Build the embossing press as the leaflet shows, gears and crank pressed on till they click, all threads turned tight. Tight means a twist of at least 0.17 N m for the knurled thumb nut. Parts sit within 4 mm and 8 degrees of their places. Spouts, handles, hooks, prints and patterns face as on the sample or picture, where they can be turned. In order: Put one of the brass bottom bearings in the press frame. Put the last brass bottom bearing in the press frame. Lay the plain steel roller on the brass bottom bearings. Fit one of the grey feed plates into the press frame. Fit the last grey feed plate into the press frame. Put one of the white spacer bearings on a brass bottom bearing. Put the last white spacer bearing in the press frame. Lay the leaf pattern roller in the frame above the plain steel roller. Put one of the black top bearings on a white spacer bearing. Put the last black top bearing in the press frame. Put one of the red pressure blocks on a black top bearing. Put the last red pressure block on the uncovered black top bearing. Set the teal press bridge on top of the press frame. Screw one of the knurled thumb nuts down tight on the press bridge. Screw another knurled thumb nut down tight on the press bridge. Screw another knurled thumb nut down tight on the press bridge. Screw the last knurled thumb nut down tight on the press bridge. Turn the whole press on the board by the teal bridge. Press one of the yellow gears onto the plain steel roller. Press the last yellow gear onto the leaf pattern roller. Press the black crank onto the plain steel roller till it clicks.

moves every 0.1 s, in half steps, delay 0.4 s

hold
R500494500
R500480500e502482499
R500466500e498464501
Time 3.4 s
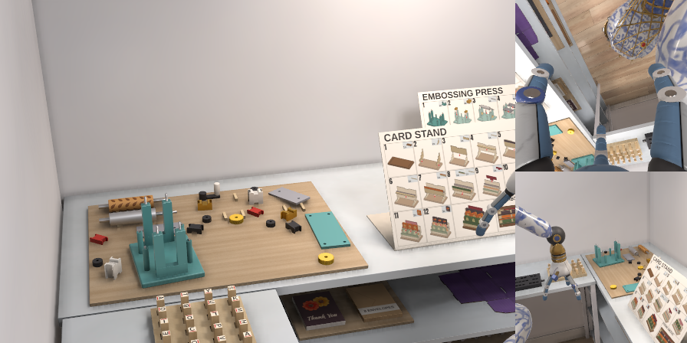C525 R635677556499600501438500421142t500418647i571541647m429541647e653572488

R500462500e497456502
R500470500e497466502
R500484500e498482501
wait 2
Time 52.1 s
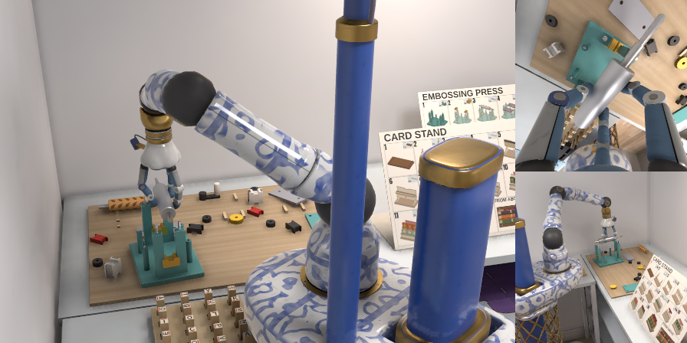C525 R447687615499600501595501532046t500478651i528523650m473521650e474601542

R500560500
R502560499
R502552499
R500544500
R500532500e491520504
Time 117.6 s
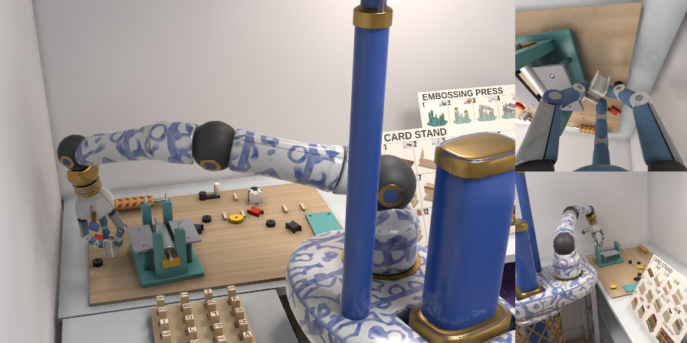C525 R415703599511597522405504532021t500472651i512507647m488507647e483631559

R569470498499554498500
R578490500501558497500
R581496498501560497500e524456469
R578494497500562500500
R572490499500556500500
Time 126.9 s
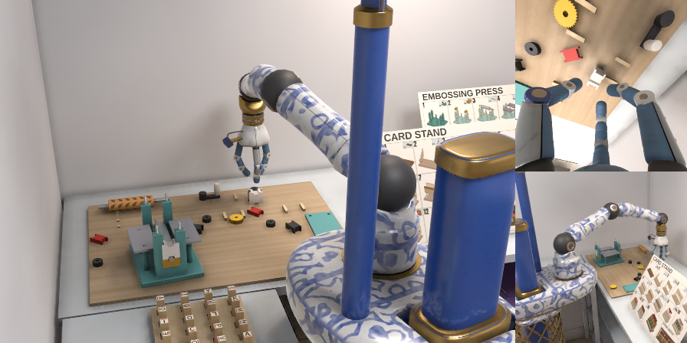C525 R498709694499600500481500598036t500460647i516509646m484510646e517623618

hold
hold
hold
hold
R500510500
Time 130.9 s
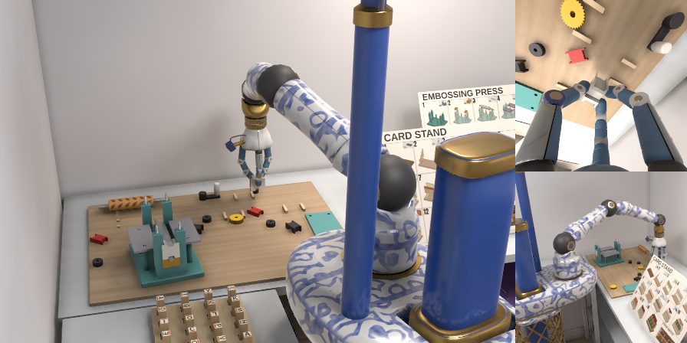C525 R500707690499600501480499598021t500472651i511507647m488507647e515617614

R509448482
R506464488
R504480495
R502492499
hold
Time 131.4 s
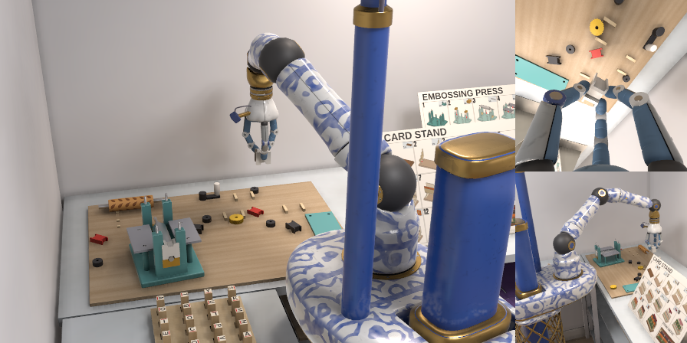C525 R504684682499600502480498598021t500472651i511507647m488507647e517601603

hold
hold
hold
hold
B500502504
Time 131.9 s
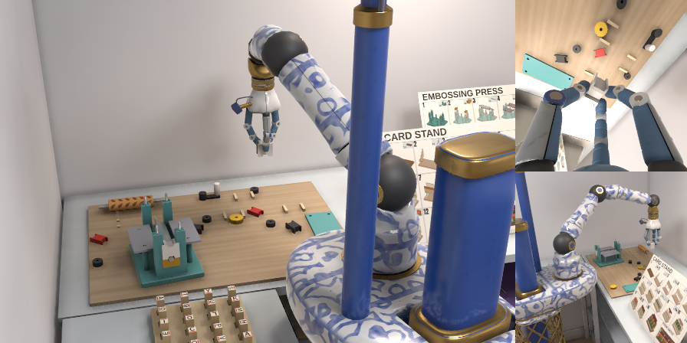C525 R505679680500600501480499598021t500472651i511507647m488507647e518598601

B499506517
B498511535
B497516550
B497520559
B496521561
B496520558
B497516549
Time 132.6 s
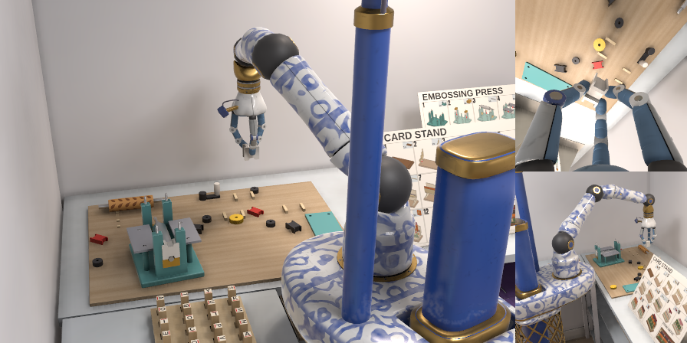C525 R493679673499600501473499596021t500472651i511507647m488507647e513598597

B499511534
B500506516
B501508503
B504518499
B507529500
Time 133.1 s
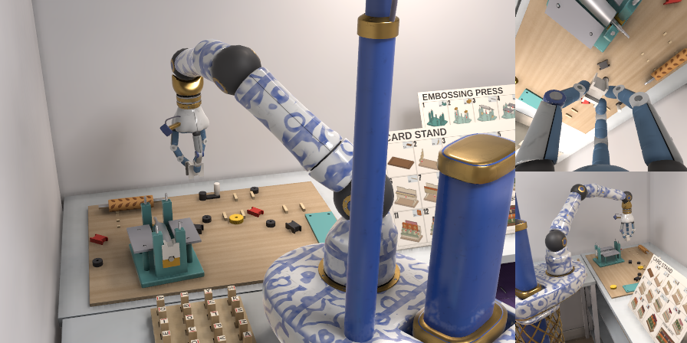C525 R459679646499600501454499589021t500472651i511507647m488507647e494598575

R494500495500500500500 B508533500
B507528500
B504515500
B501509500
B500514500
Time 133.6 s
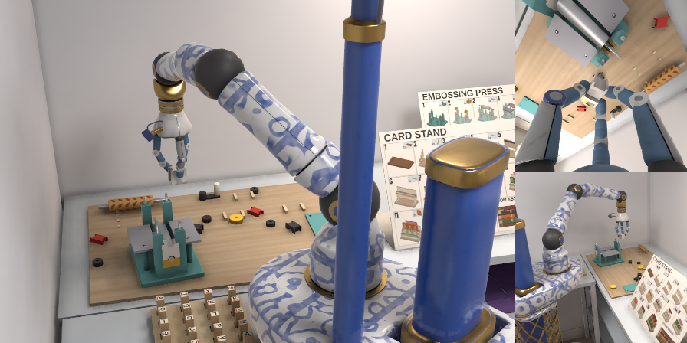C525 R449679639499600501452499588021t500472651i511507647m488507647e486598568

B501523500
B502525500
B501518500
hold
hold
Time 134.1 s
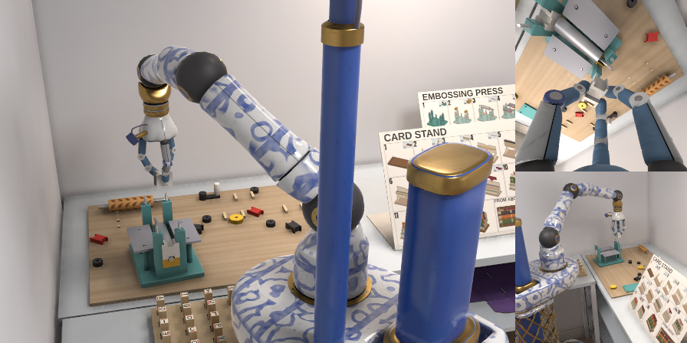C525 R442679633499600501453499588021t500472651i511507647m488507647e477598562

hold
hold
hold
hold
R502500506497506499500
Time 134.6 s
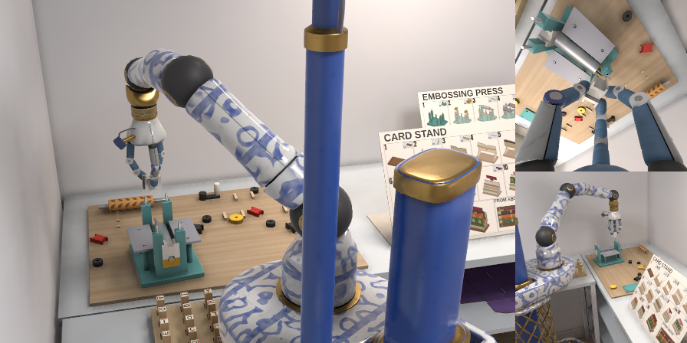C525 R437679629499600501453499588021t500472651i511507647m488507647e472598557

R504500512496512498500
R506504520493518497500
R506510523492522498500
R504516517494516499500
R503518508
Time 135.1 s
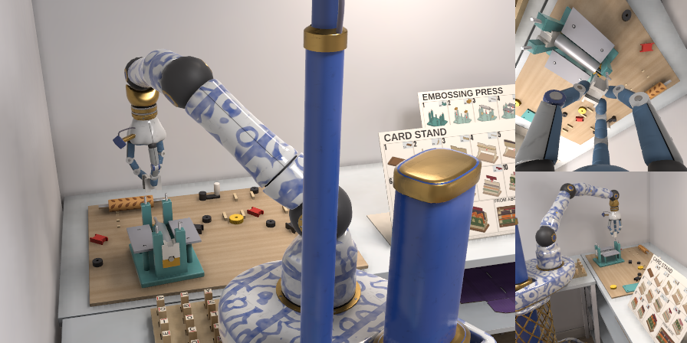C525 R437679629499600499455500589021t500472651i511507647m488507647e472598558

R501512502
R500506500
hold
hold
hold
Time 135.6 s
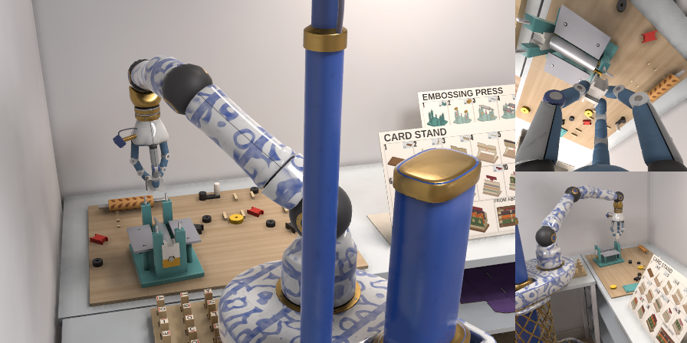C525 R438682633501600495467505594021t500472651i511507647m488507647e471604564

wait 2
R501510502
R501524502
R501530502
R502528499
R502524499
